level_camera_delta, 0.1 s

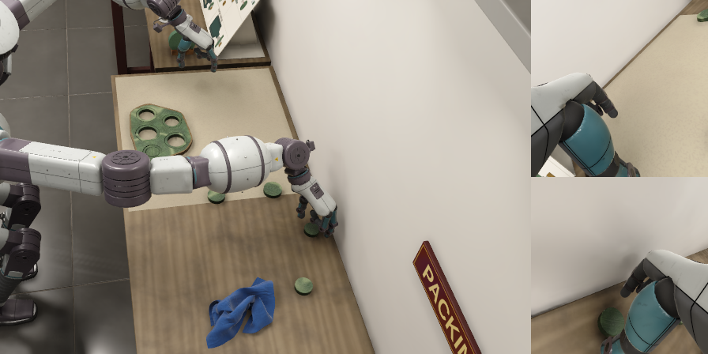R 293 1414 1080, 0 100 -1, 75 0 -66, 50, tips 22 10 154, 21 106 155, 9 54 92. L -92 1335 1661, 1 100 0, -99 1 11, 59, tips 22 -4 154, 21 -112 154, 8 -54 93. Base. Camera 1456, 8 75 66, 99 -10 0

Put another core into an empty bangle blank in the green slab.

R499512501500500500499t500500500i500499500m500500499 L500500500500500500500t500500500i500500500m500500500 B500500500
